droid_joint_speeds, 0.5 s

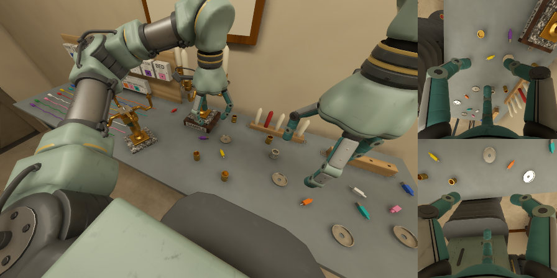R joints 118 26 -75 118 -98 124 2, 326 -77 283, 0 0 -100, -59 -81 0, 99, tips 0 -62 147, 47 27 147, -49 29 147. L joints 106 42 -78 112 -120 135 72, 423 192 225, 0 1 -100, 67 74 1, 67, tips 0 42 147, 36 -21 147, -36 -21 147. Torso joints 324. Base. Camera 98 36 499, 61 30 -73, 44 -90 0

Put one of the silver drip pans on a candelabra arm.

[-0.16, 0.62, -0.26, 0.25, -0.24, -0.09, -0.42, 0.49, 0.000, 0.025, 0.000, -0.010, -0.006, 0.000, 0.016, -0.010, 0.000, -0.25, -0.53, -0.01, -0.12, -0.16, -0.17, 0.45, 0.52, 0.000, 0.000, 0.000, 0.000, 0.000, 0.000, 0.000, 0.000, 0.000, 0.000, 0.000, 0.000, 0.000]
